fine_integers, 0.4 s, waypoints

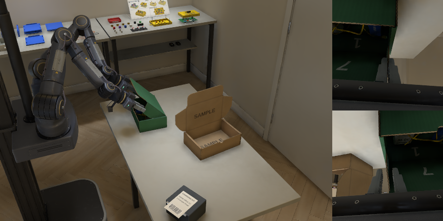R 510 -131 146, 76 -6 -65, 6 100 -1, 20. L 546 88 129, 76 -6 -64, 9 100 2, 2. Base. Camera 100 -1532 1085, 30 78 -55, 93 -37 -2
50979,-13098,14642,667,22720,-487,2018,54582,8818,12927,1166,22680,-297,214,0,0,0

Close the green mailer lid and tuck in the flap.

47563,-11566,20536,-1541,23809,-1398,6018,54544,8829,12935,1155,22670,-352,0,10,-22,0
